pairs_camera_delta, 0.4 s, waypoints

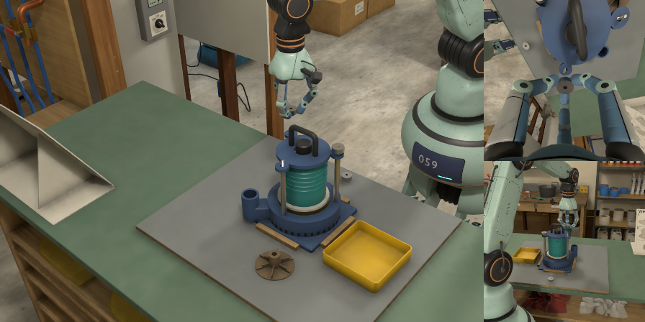R 111 -117 1303, 6 81 58, -100 6 2, 22, tips 0 -18 146, 17 10 146, -17 10 146. Camera 1802, -6 -81 -58

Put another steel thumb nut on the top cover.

position x=-1 y=+6 z=+3 rotation rx=-0.3 ry=-0.2 rz=+0.1 grip=-14 thumb thumb_x=+0 thumb_y=+8 thumb_z=-3 index index_x=-9 index_y=-5 index_z=-4 middle middle_x=+9 middle_y=-5 middle_z=-4
